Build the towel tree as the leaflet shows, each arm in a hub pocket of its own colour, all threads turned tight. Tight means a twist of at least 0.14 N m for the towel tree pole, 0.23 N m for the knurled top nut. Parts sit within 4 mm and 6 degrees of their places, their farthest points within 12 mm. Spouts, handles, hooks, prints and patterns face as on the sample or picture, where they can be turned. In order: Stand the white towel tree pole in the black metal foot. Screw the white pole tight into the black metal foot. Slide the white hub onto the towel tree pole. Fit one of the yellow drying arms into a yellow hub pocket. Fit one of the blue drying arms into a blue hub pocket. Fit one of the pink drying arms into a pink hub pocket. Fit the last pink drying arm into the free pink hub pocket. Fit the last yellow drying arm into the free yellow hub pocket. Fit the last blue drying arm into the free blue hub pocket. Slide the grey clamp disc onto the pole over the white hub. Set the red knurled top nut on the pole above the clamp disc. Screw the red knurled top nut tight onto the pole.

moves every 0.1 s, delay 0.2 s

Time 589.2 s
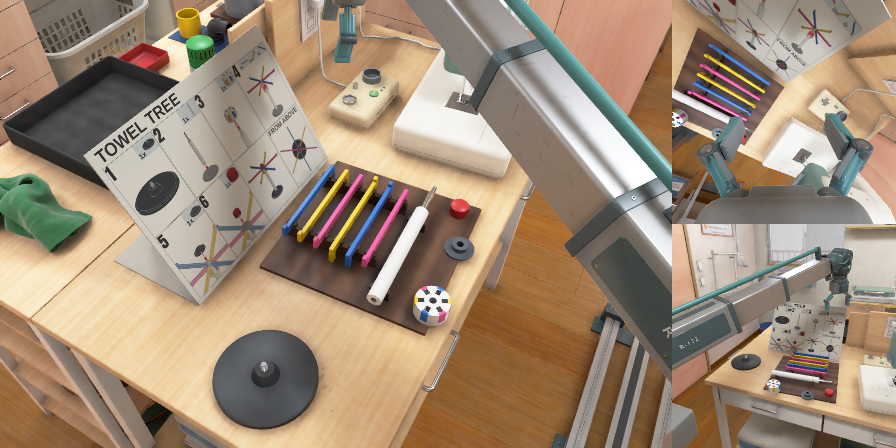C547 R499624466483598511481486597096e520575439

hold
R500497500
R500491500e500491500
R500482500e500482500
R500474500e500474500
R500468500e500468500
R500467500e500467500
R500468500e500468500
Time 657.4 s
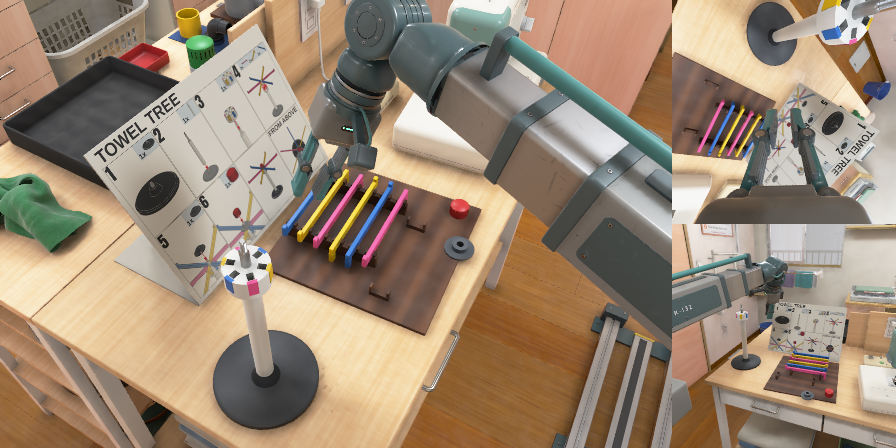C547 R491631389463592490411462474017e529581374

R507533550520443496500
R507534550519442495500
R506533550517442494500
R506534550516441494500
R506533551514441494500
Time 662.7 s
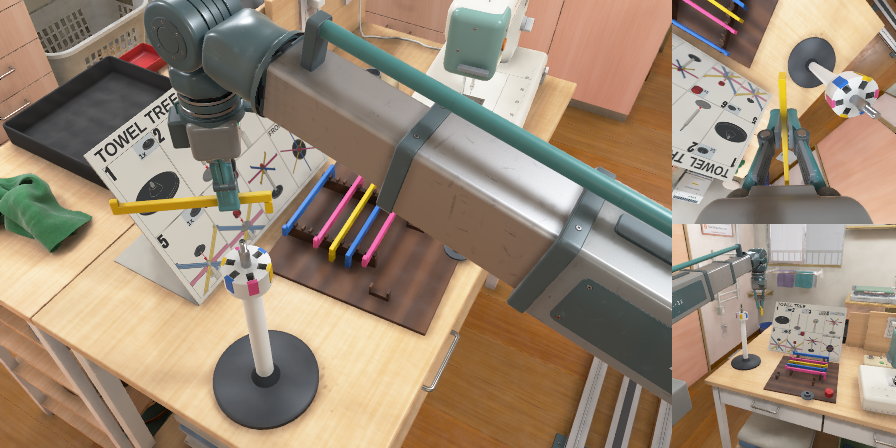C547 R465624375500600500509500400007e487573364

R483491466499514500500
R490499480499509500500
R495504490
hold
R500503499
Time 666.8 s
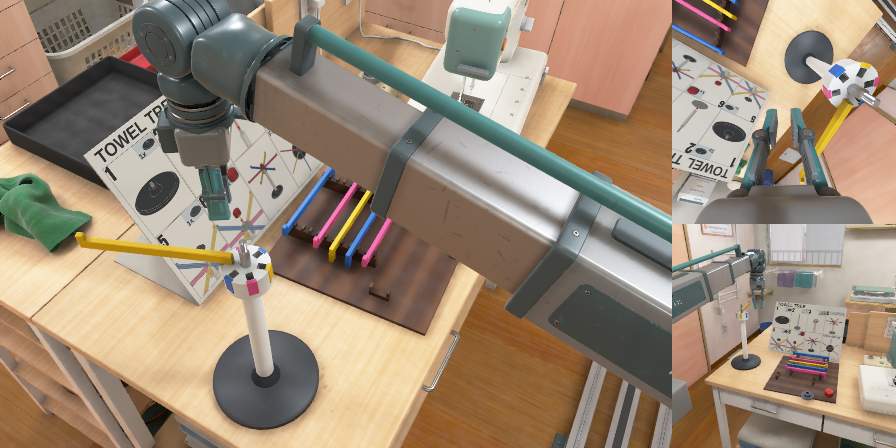C547 R465628378500600499512499401017e485575365

R525537565500474500500
R525538564501474500500
R525538564501474500500
R525538564501474500500
R524537565501474500500
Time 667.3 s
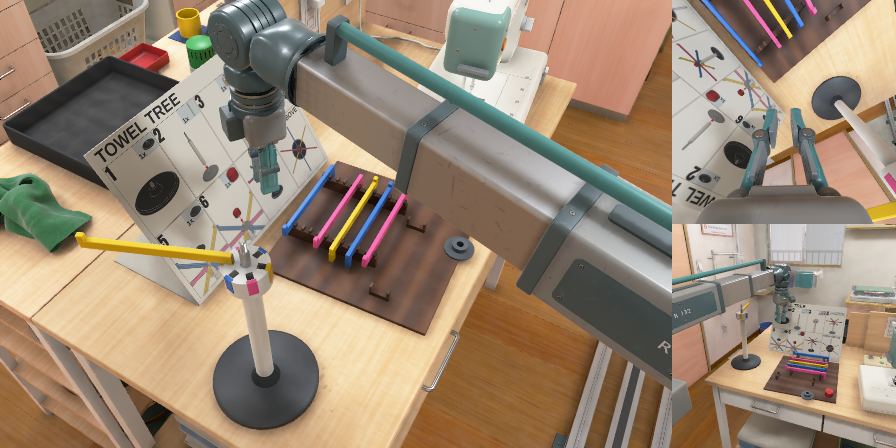C547 R475644406500600499548499412017e494589390

R524537565500474500500
R524538563500475500500
R523539560500476500500
R520542552501479500500
R516544542501483500500
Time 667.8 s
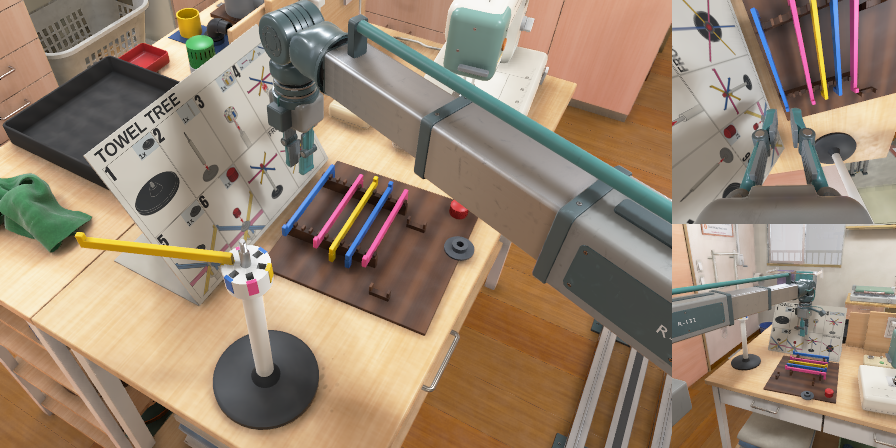C547 R486660433500600499577500436017e502603415

R511546527501489500500
R506545515501494500500
R503540506
R501533502
R500523500
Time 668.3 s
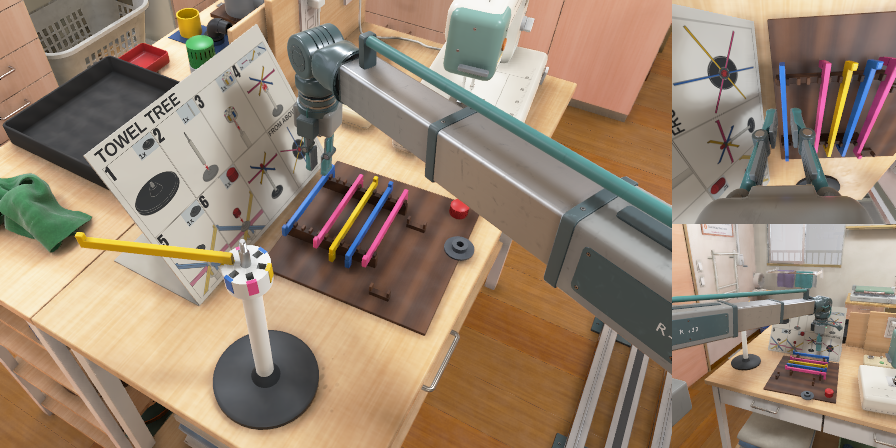C547 R492679450500600500590500455017e506619430

R500515500500500500500
hold
hold
hold
hold
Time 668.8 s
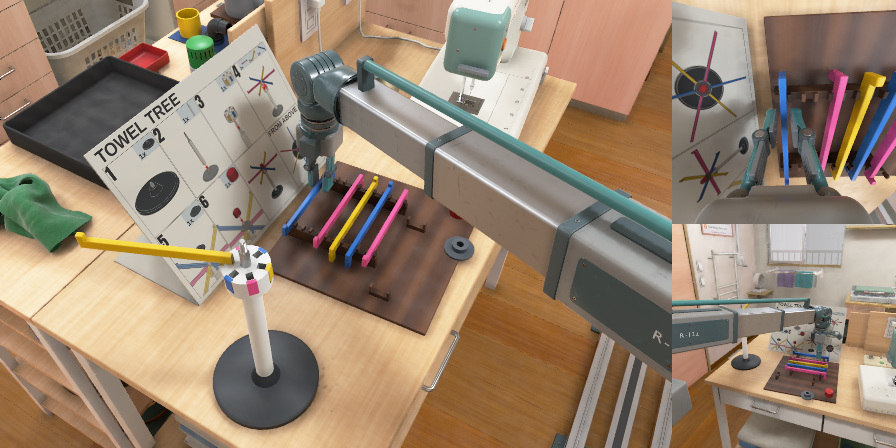C547 R492689451500600500590500456017e506628430

R500500500500500500483
hold
hold
hold
hold
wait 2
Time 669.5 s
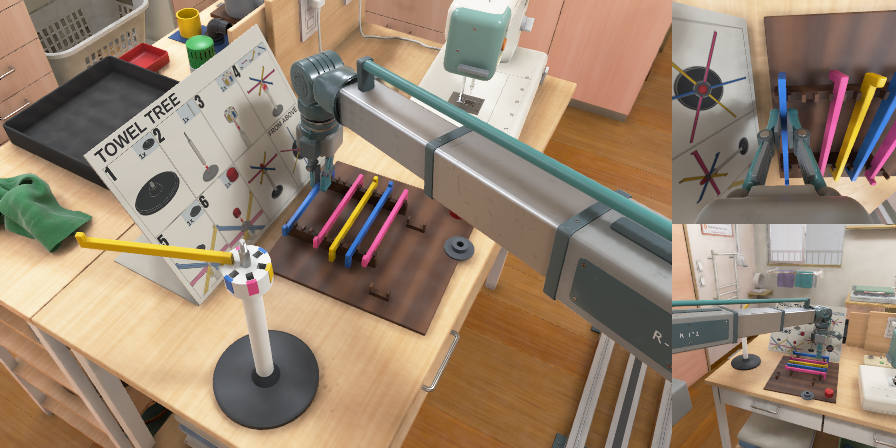C547 R492689451500600500590500456007e506628430

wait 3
R500495500
R500489500
R500477499
R500467499
R499455497
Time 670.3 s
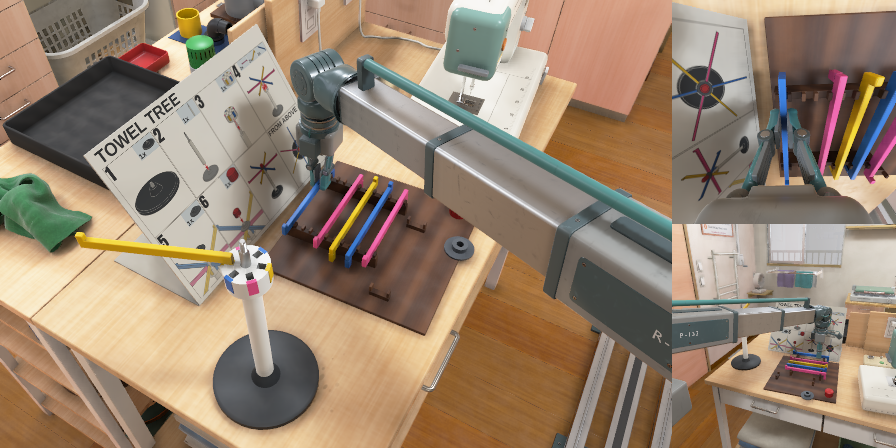C547 R492687451500600500590500456007e506627430

R498448493
R495444484500501500500
R493445473500502500500
R490448461500503499500
R487450452500503499500
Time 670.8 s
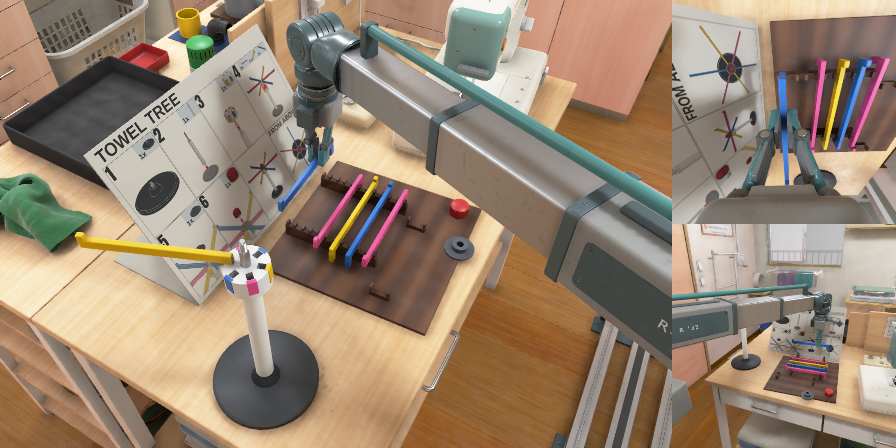C547 R491669448500600500590500456007e506611428

R485451446499503499500
R485451443499504500500
R485452442499504500500
R484452442500504500500
R484452442500503499500
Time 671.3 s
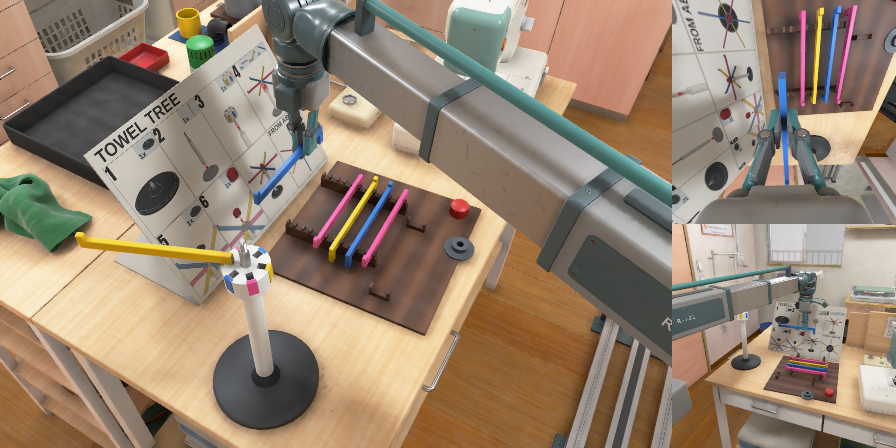C547 R486647429501600500588499452007e502592410

R484451442499503499500
R484451443499504500500
R484451443499504500500
R484452443500504500500
R485453442500504499500
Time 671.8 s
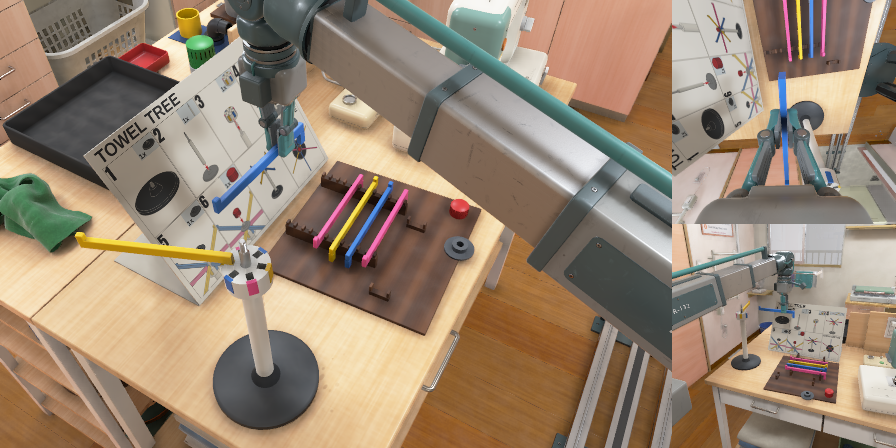C547 R480626404501600500585499447007e497574387

R485458441499504499500
R484465439499504499500
R482478436499503500500
R481489433499503500500
R481502431499503500500
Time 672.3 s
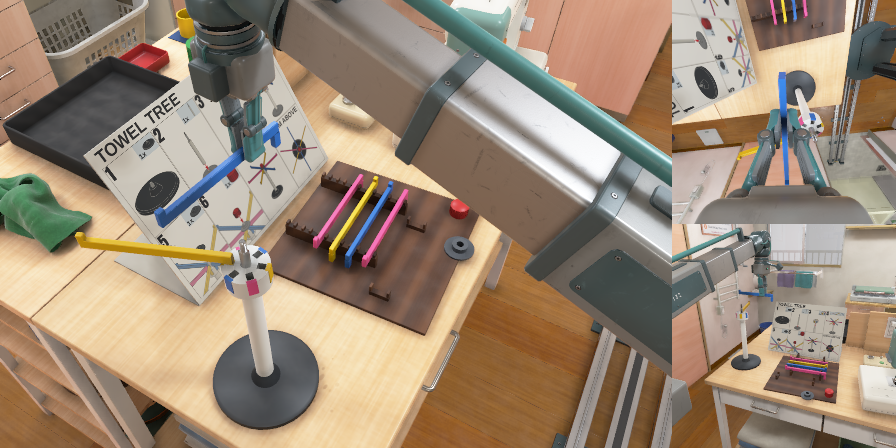C547 R473607379502600500582498442007e491558365

R482510433500504500500
R484519441500503500500
R487525453
R492529469499501500500
R495529483499501500500
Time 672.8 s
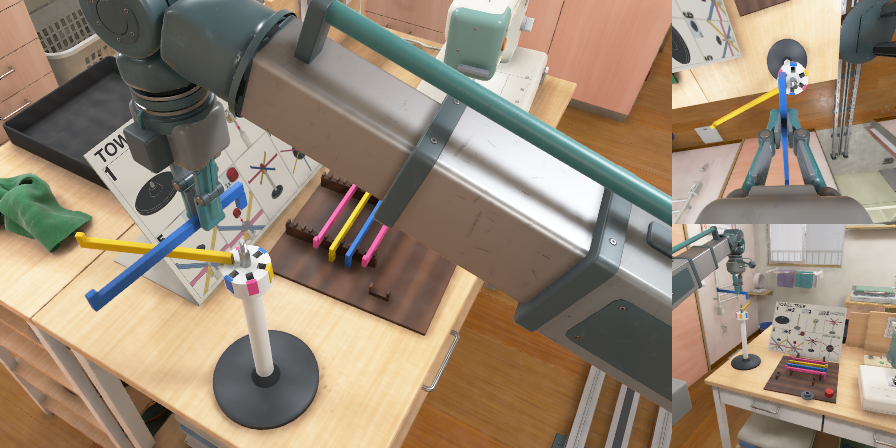C547 R465607351502600500579498438007e486558341

R498523492
R499517497
R500509500
hold
hold
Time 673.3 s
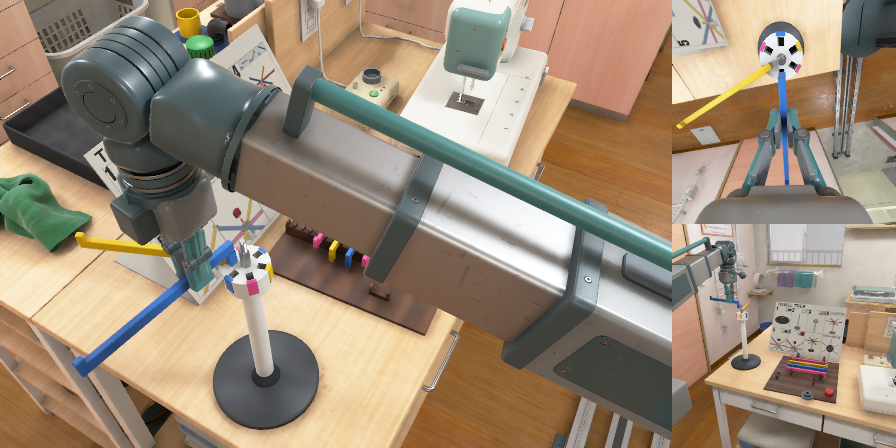C547 R463618342503600499578498437007e484568334

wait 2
R500500500
R500501500500501500500
R499502500
R499505500500502500500
R499509501
R500513501
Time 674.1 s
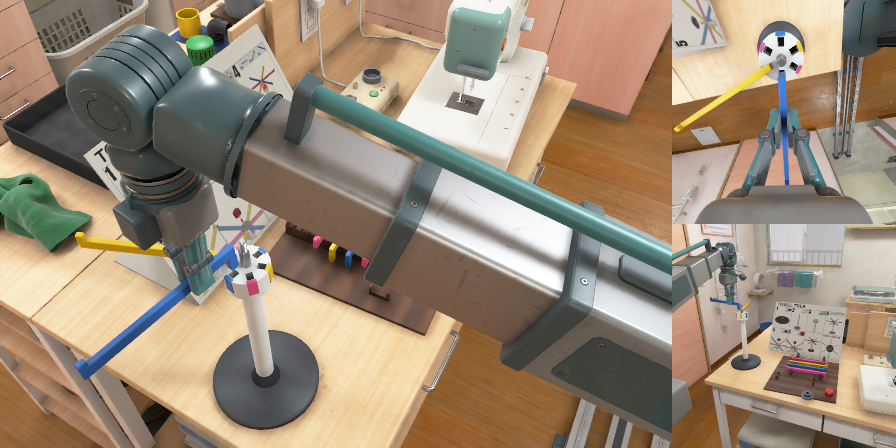C547 R463620343503600499577498437007e484569334

R500517501
R500518500
R500516500
R500511500
R500506500
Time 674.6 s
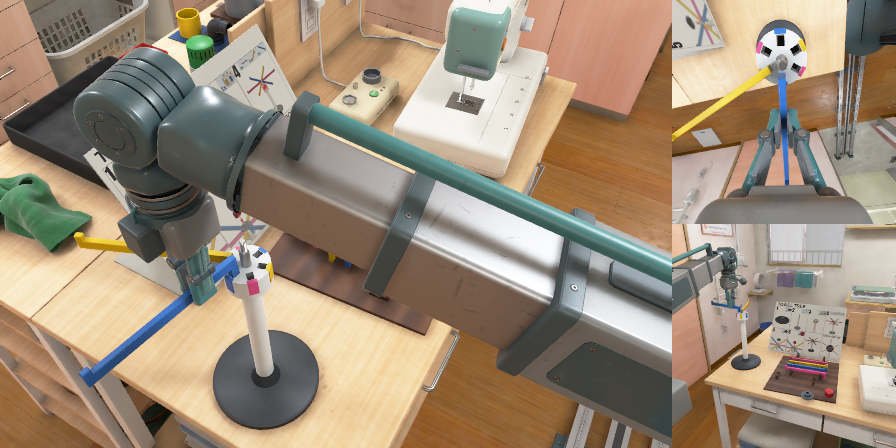C547 R463625343503600499577498436007e484573334

hold
hold
hold
R500501500499500500513
R500500500
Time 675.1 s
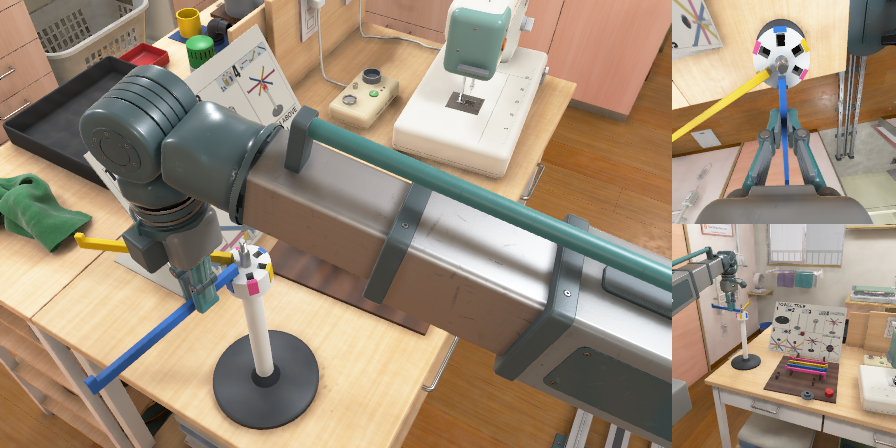C547 R463628343503600500577498436007e484576334

hold
hold
hold
hold
hold
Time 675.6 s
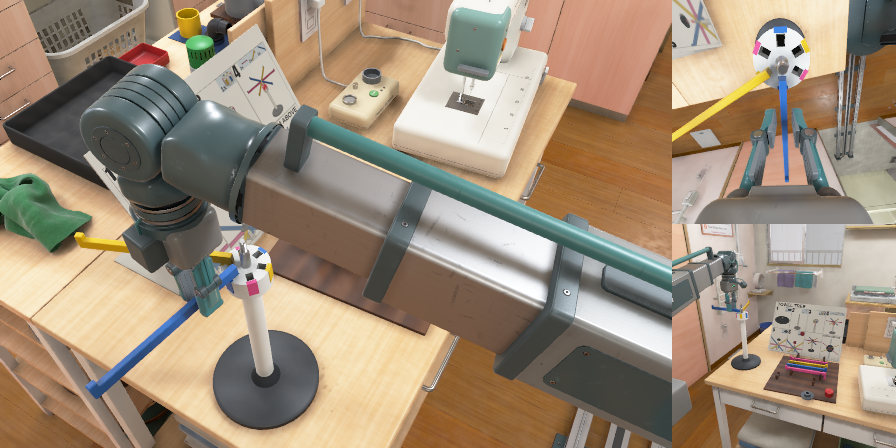C547 R463628343503600499577497436020e484576334

hold
R500495500
R501488501
R503478504
R507469509
R514465520500499500500
R522467532500498500497
R531480544500496500500
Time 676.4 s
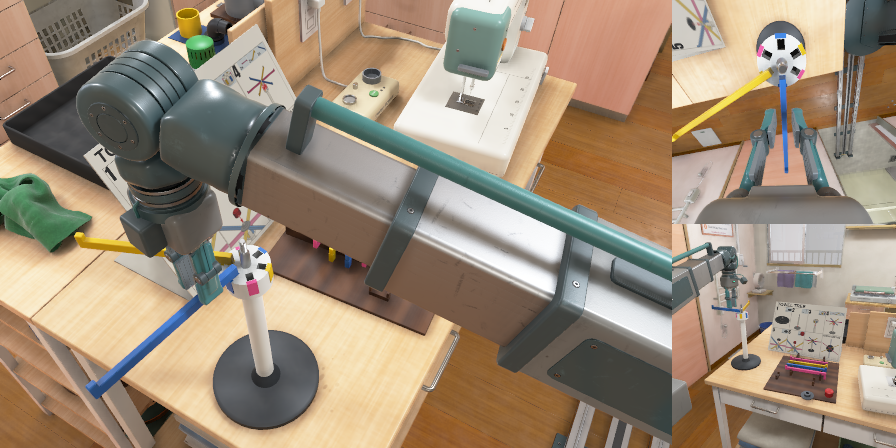C547 R464622344503600499577497436020e485571335

R537496552500496500500
R540516555501496500500
R539529556501496500500
R539538556501495500500
R539541556501495501500
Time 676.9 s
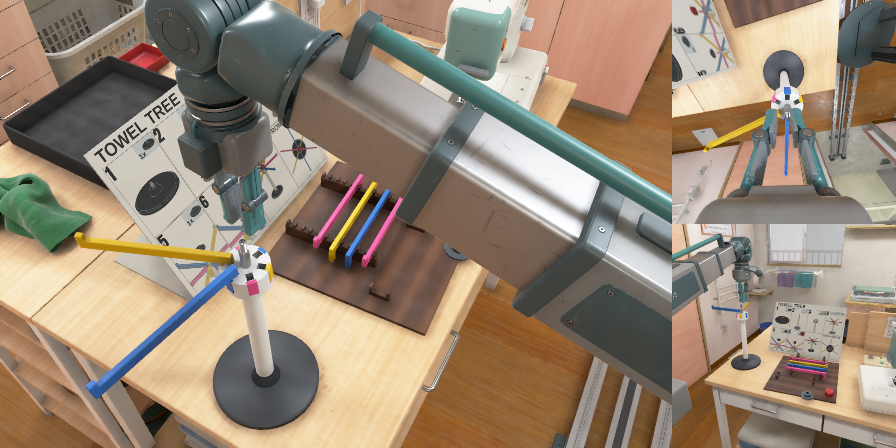C547 R476615362502600499579498439017e496565350

R539543555501496501500
R539543555501496501500
R539543555500496500500
R539543556500495500500
R539543556501496500500
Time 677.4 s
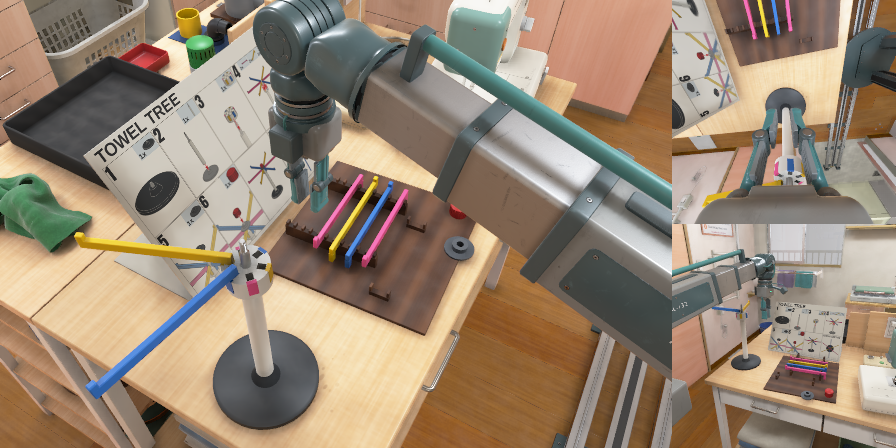C547 R493632385501600499583499444017e511580370

R539542555501496500500
R539542555501496500500
R539542555501496500500
R539543555501495500500
R538544553501496500500
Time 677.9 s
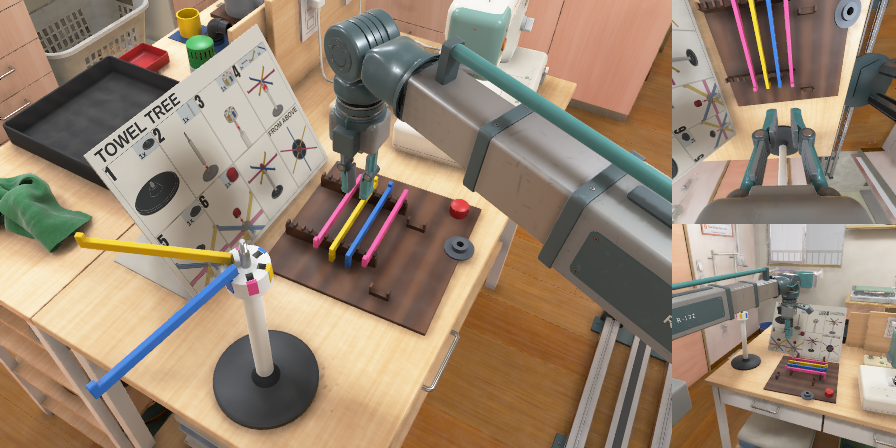C547 R509651409501600499587499450017e524595390

R533545546501496500500
R526547537
R517549524500498500500
R510548514
R504542506
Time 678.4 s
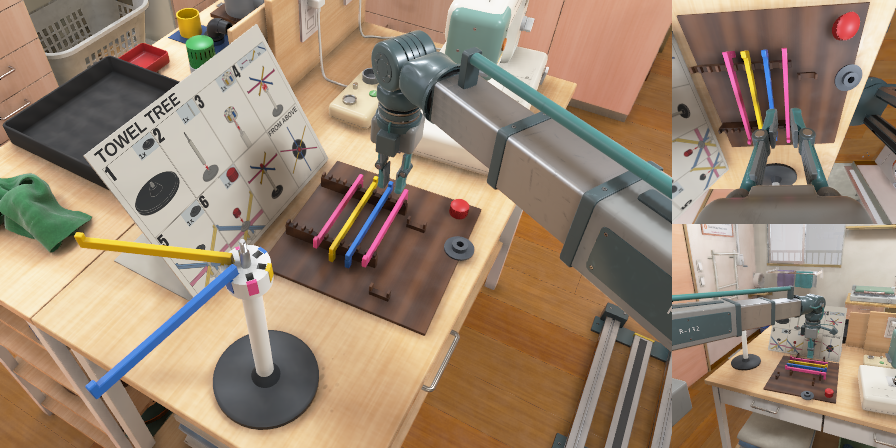C547 R524670430500600500589500455017e536611409

R502534502501500500500
R501524500
R500515500
hold
hold
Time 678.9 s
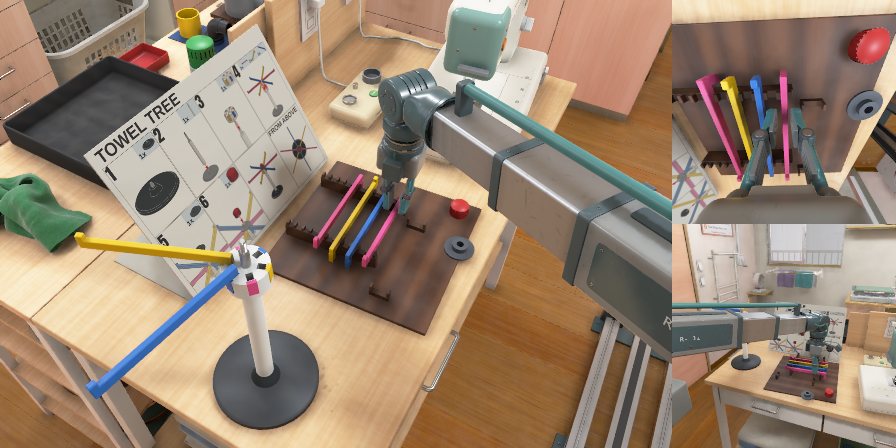C547 R527687434500600500590500456017e538626412

R500500500
hold
hold
R500500499
R501500499500500500483
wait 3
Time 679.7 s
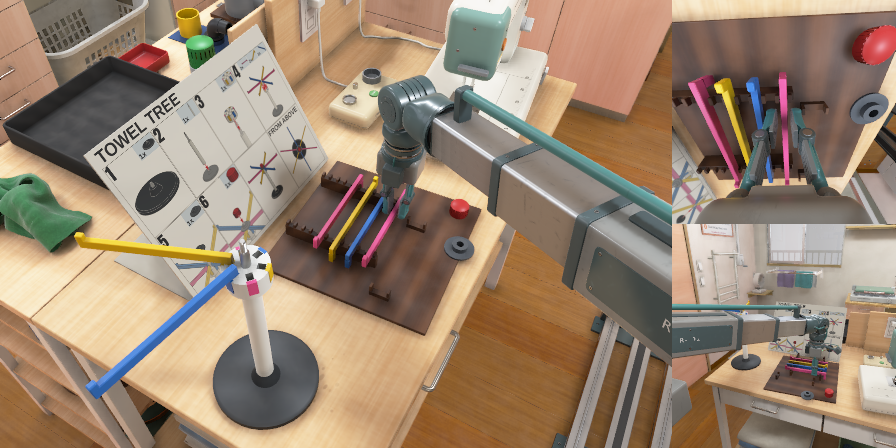C547 R527689434500600500590500456017e538627412

hold
hold
hold
hold
R500495500
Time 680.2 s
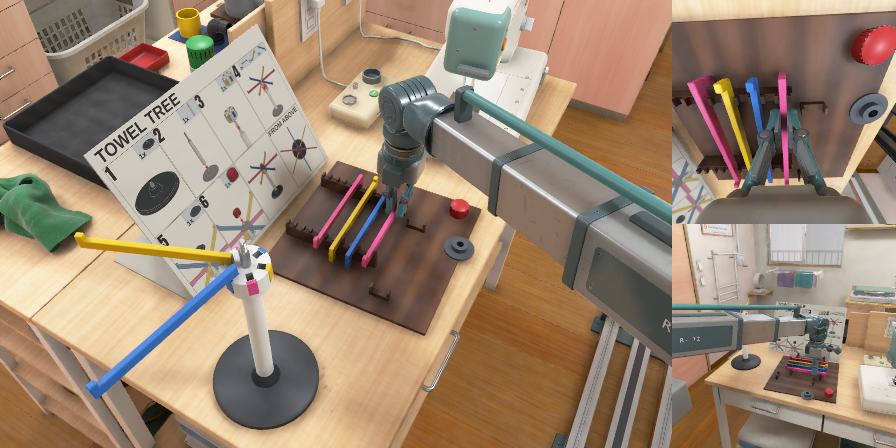C547 R527689434500600500590500456007e539627412

R500489500
R500477500
R500466499
R499455496500499500500
R498449491500498500500
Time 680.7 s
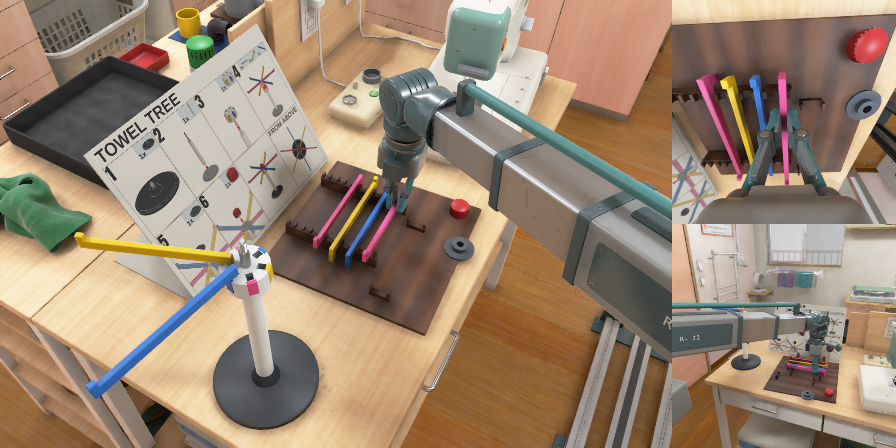C547 R527684434500600500590500456007e539625412

R495449480500495500500
R492452467499493500500
R488458452499490500500
R486462441500488500500
R484466435500486499500
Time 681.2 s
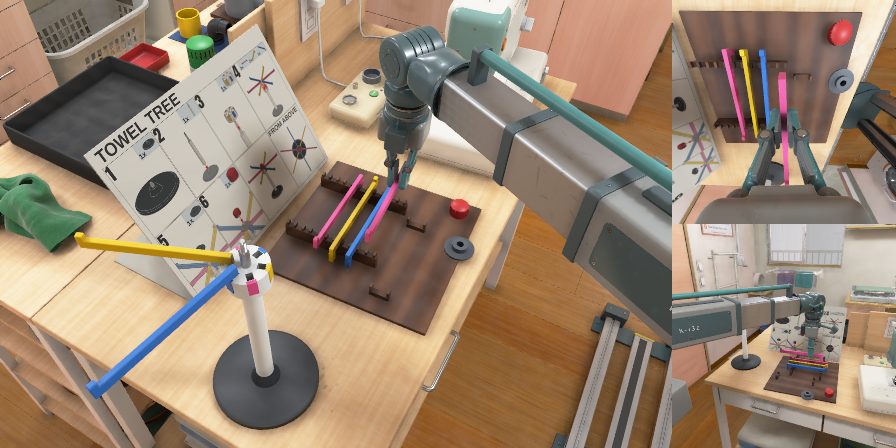C547 R525663426500600500592500461007e538607406

R484467432500485499500
R483467432499485499500
R482467432499485500500
R479467434499485500500
R475467436500485500500
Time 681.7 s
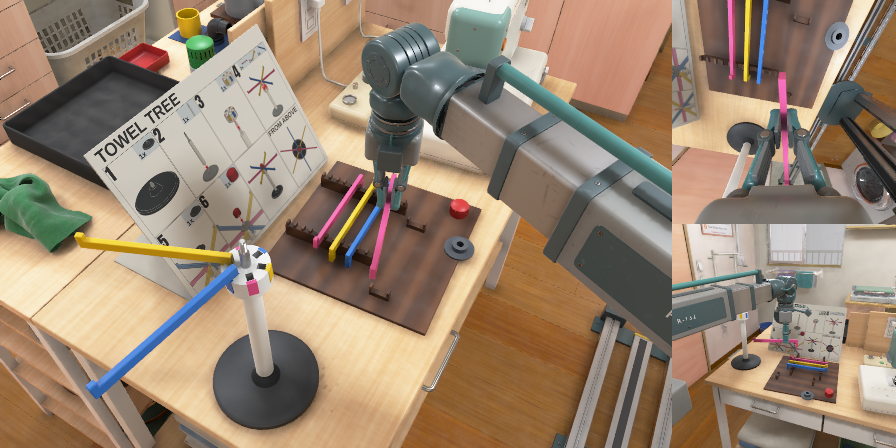C547 R518648399501600501598499481007e533594381

R469467439500485500500
R463467442499485500500
R458467444499485499500
R455467446499485499500
R454467446499485499500
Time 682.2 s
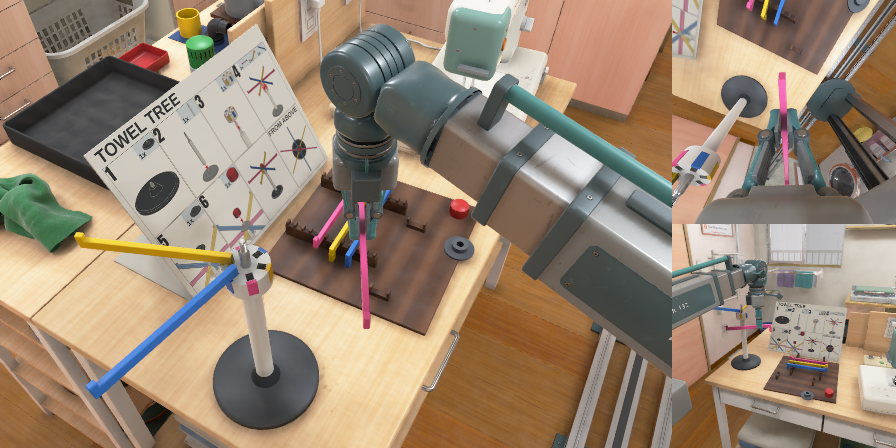C547 R506634372501600501600498503007e525583357

R454467447499485500500
R456470449499485500500
R460475453499487500500
R468484462499489500500
R476493473499492500500
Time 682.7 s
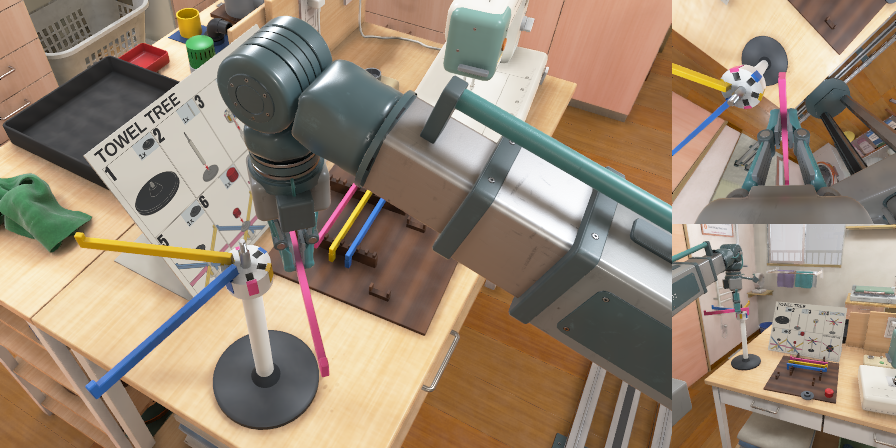C547 R487620349503600502597497525007e509571339

R486501484
R493504493
R498504498
hold
R500501500
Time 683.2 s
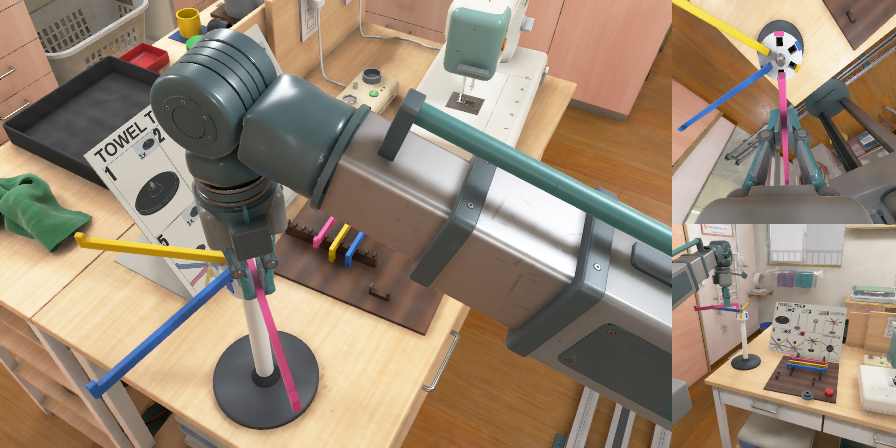C547 R479618340503600501594497534007e500568330

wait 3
R500501500
R500503500
R500505500
R499510500
R499514500501499500500
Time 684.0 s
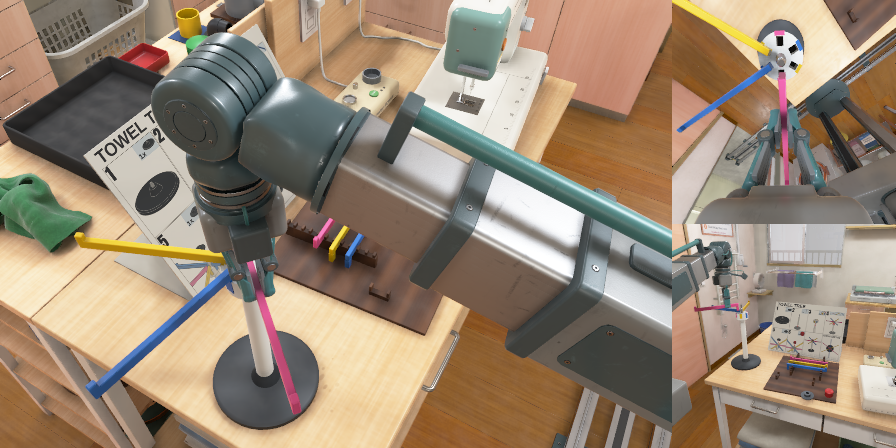C547 R479619340503600501594497534007e500569330

R500517500
R500518500
R500516500
R500511500
R500506500
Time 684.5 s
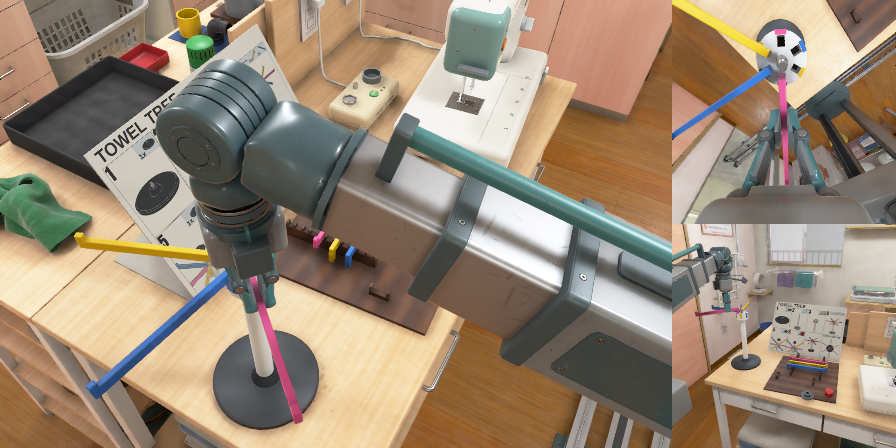C547 R479625340503600502594497535007e500574329

hold
hold
hold
R500501500499500500513
R500500500
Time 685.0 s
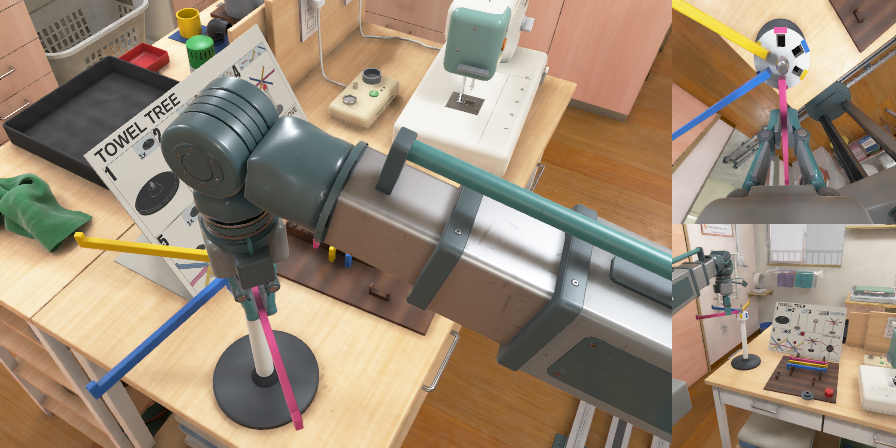C547 R479628340503600502594497535007e500576329

hold
hold
hold
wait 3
R500495500
R500490500
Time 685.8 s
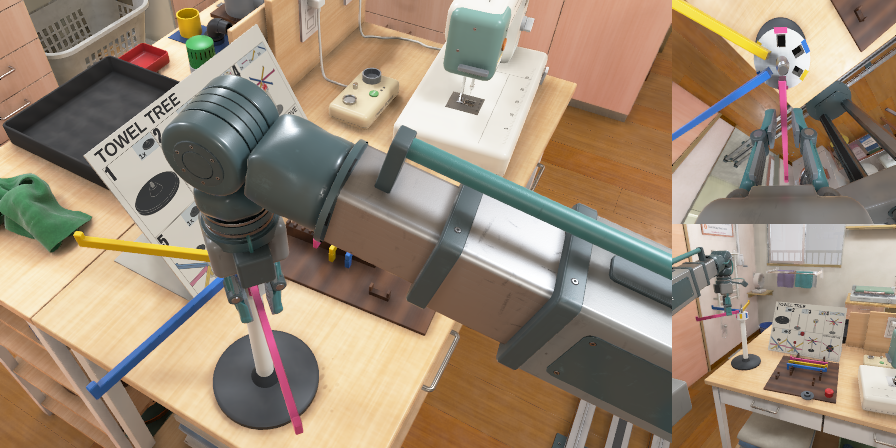C547 R479628340503600501594497535020e500576330

R502482503500501500500
R506478508500502500500
R513481519501505500500
R521490529500508500497
R530504542500511500500
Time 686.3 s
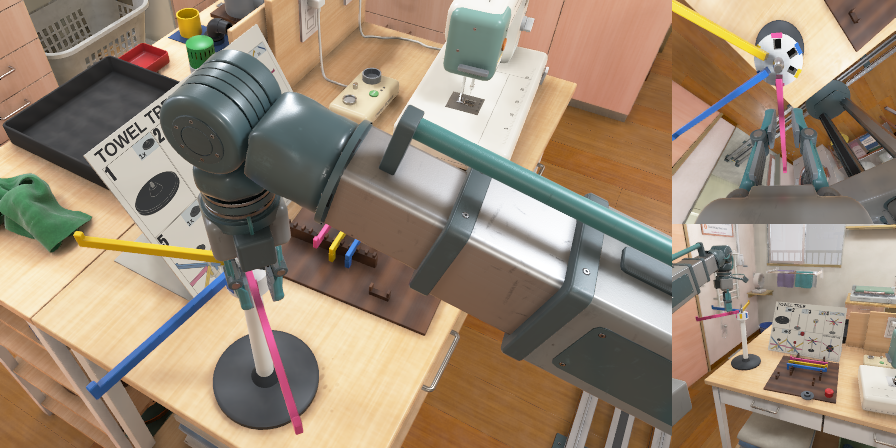C547 R480622341502600501594497533020e501572331

R536516550500512501500
R538525557501514501500
R536529560501514500500
R529532563501515500500
R521533565500514500500
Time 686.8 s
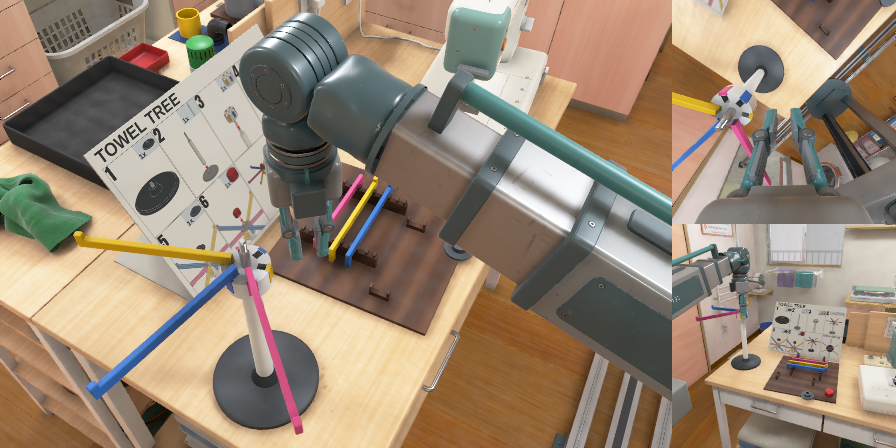C547 R493626360502600501599498517017e511574345

R514535567500515501500
R510535568500515500500
R507536568501515500500
R506536569501514500500
R506537569501514501500
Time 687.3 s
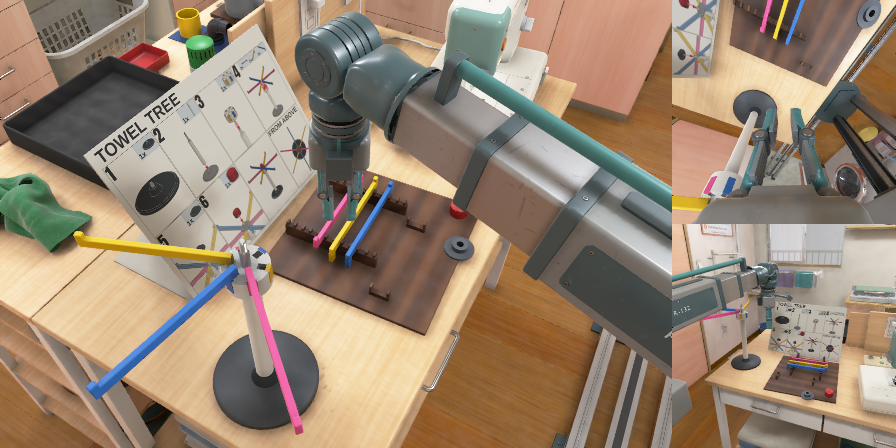C547 R501640388501600500600499495017e518585369

R506536569501515501500
R507536568501515501500
R506536568500515500500
R506537567500514500500
R506538564500513500500
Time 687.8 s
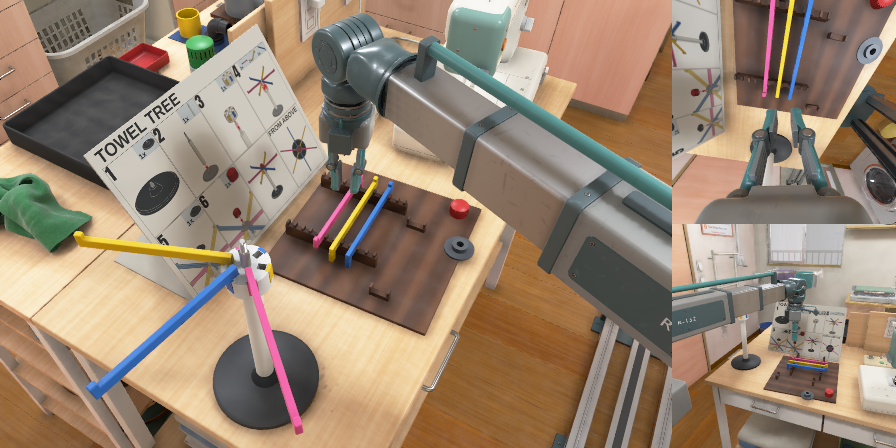C547 R504656418500600500597500474017e519598395

R505541554501511500500
R505543543501509500500
R503545528501506500500
R502545516
R500539506
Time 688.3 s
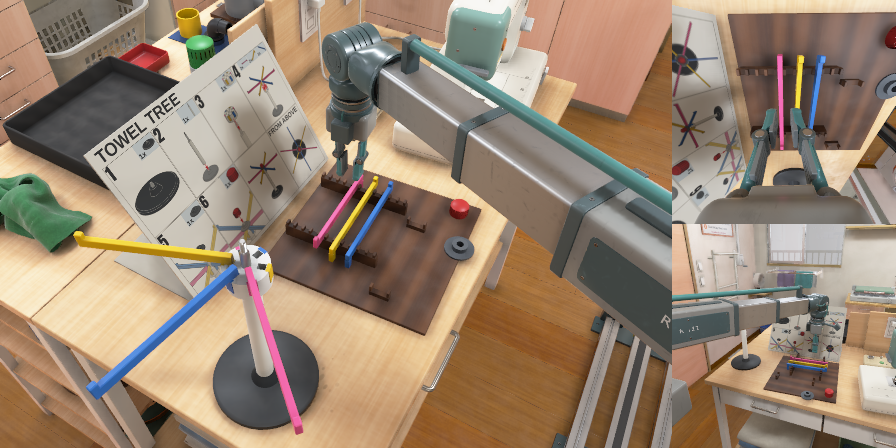C547 R506673441500600500591500458017e519612419

R500532501500501500500
R500522500
R500514500
R500507500
hold
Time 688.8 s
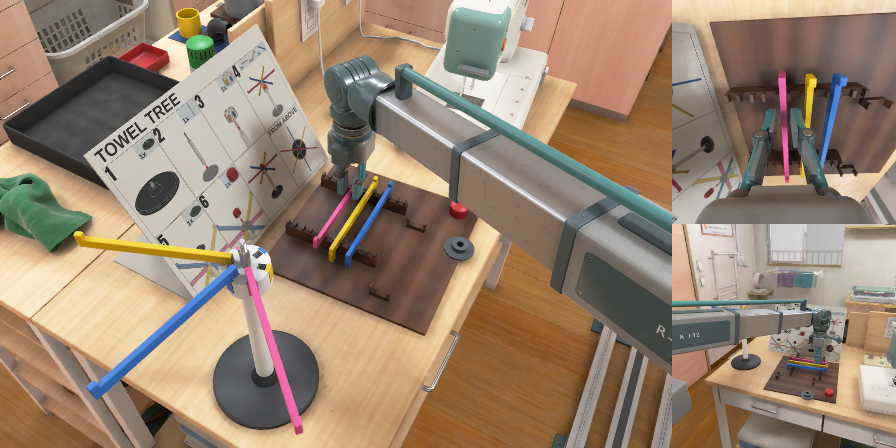C547 R506687444500600500590500456017e519626423

hold
hold
R500500500500500500483
hold
hold
hold
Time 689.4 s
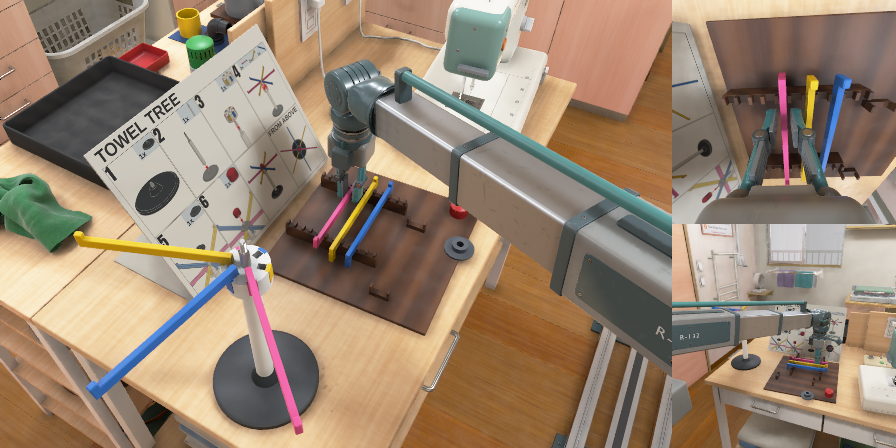C547 R506689444500600500590500456016e519628423

hold
hold
hold
hold
R500495500
R500488500
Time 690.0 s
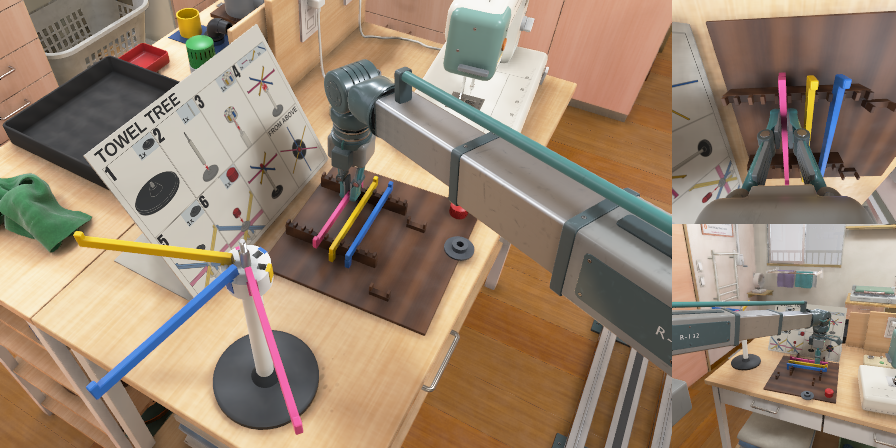C547 R506689444500600500590500456007e519628423

R500475500
R499463499
R498452496500503500500
R495446491500508500500
R490445480500518500500
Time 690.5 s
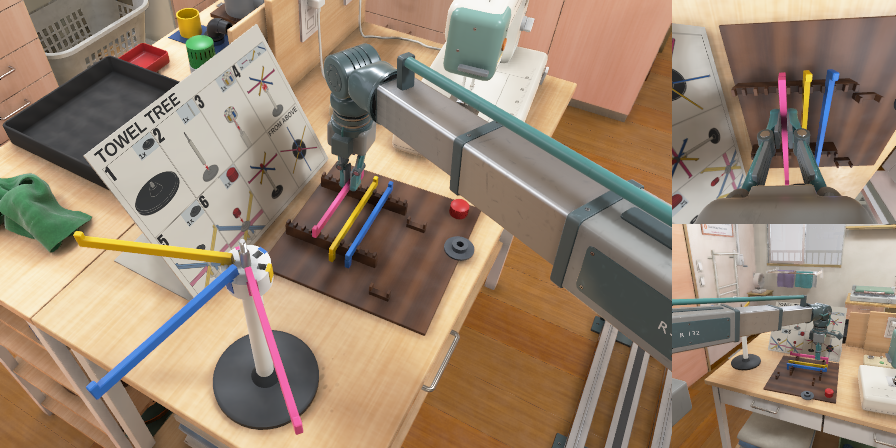C547 R506680444500600500590500456007e519622423

R484448469500528500500
R477452456500540500500
R473455447501548500500
R470457441501553500500
R469458439501555500500
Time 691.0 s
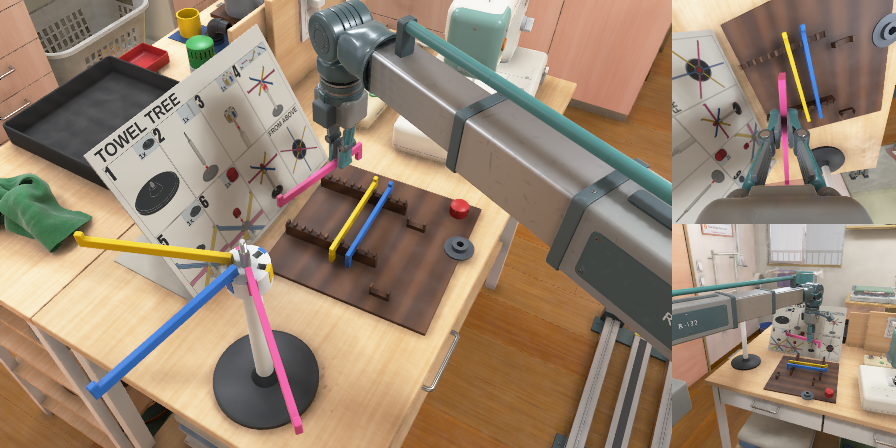C547 R500658432500600500568500427007e516603414

R468459439500556500500
R468458440500556501500
R468458440500556501500
R469458440500556501500
R469458439500556501500
